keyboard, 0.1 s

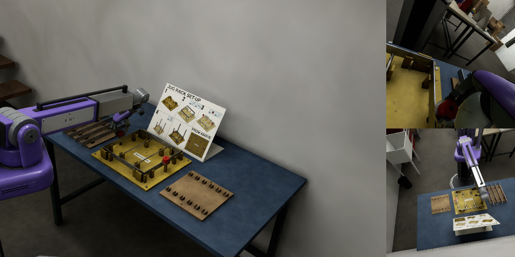R -293 1031 1662, 0 100 -1, -95 0 -32, 25, tips 15 27 122, 21 69 123, 4 66 123, -13 63 119, -27 64 108. Base. Camera 1105, 4 50 86, 100 -9 0

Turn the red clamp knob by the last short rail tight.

> e11 x15 thumb 0 2 -1 index 0 -2 -1 middle 0 -2 0 little 0 -1 0
